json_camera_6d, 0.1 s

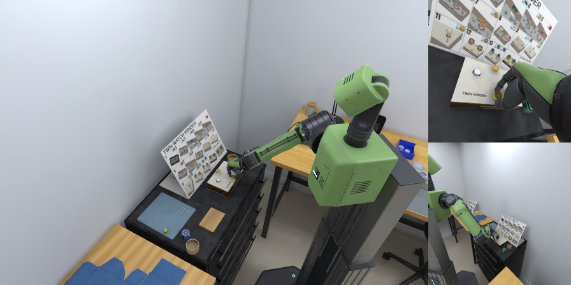R 102 177 1625, -1 75 66, -61 -53 59, 7, tips 8 30 124, 22 61 126, 7 44 68, -10 42 61. Base. Camera 2147, 2 -76 -66
{"arm": {"position": [0.102, 0.177, 1.625], "rotation": [-0.796, 0.394, -0.460, -0.606, -0.533, 0.591], "gripper": 0.007, "thumb": [0.008, 0.030, 0.124], "index": [0.022, 0.061, 0.126], "middle": [0.007, 0.044, 0.068], "ring": [-0.010, 0.042, 0.061]}, "base": [0.000, 0.000, 0.000]}

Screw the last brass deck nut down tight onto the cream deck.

{"arm": {"position": [0.102, 0.177, 1.624], "rotation": [-0.796, 0.394, -0.461, -0.606, -0.530, 0.593], "gripper": 0.000, "thumb": [0.018, 0.043, 0.120], "index": [0.018, 0.050, 0.122], "middle": [0.007, 0.044, 0.068], "ring": [-0.010, 0.042, 0.061]}, "base": [0.000, 0.000, 0.000]}
